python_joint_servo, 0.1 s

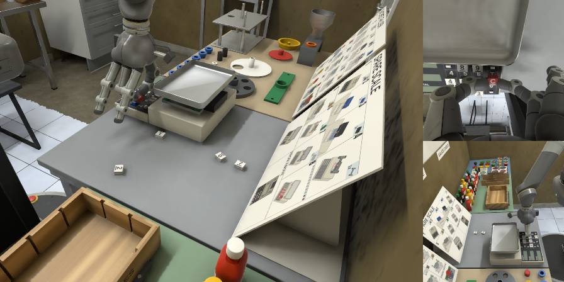R joints -68 28 -24 120 6 46 106, 361 322 64, -5 -4 -100, 7 -100 4, 14, tips 0 -21 158, 30 113 166, 0 17 161, -30 114 166. Torso joints 768. Camera 847 -177 470, -35 69 -63, 86 50 7
arm.servo_j([-1.180, 0.491, -0.420, 2.092, 0.107, 0.797, 1.843])
arm.gripper.move(0.014)
arm.move_thumb(0.000, -0.021, 0.158)
arm.move_index(0.030, 0.113, 0.166)
arm.move_middle(0.000, 0.017, 0.161)
arm.move_ring(-0.030, 0.114, 0.166)
torso.move(0.768)

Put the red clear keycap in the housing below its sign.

arm.servo_j([-1.177, 0.491, -0.420, 2.094, 0.112, 0.791, 1.843])
arm.gripper.move(0.000)
arm.move_thumb(0.000, -0.019, 0.157)
arm.move_index(0.030, 0.114, 0.165)
arm.move_middle(0.000, 0.014, 0.159)
